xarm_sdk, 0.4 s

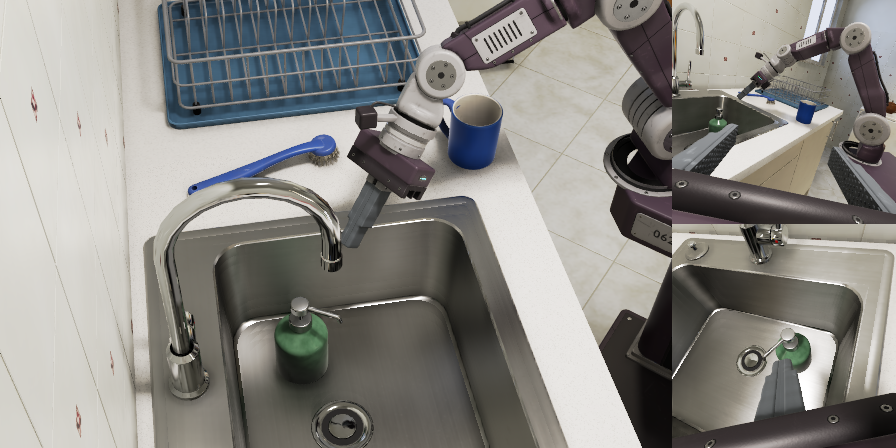R 505 -461 975, 60 -12 -79, -25 -97 -4, 0. L 433 85 1076, -21 -97 -14, -98 22 0, 110. Camera 1254 36 1995, -55 -38 -74, -57 82 0
right.set_servo_cartesian([504.5, -460.7, 974.8, -177.0, -37.7, -16.2])
right.set_gripper_position(0)
left.set_servo_cartesian([432.7, 84.9, 1075.9, -179.6, -82.2, -102.9])
left.set_gripper_position(850)

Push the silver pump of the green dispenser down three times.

right.set_servo_cartesian([544.5, -474.3, 946.9, -180.1, -33.3, -19.4])
left.set_servo_cartesian([432.8, 84.9, 1075.8, -179.1, -82.2, -103.4])
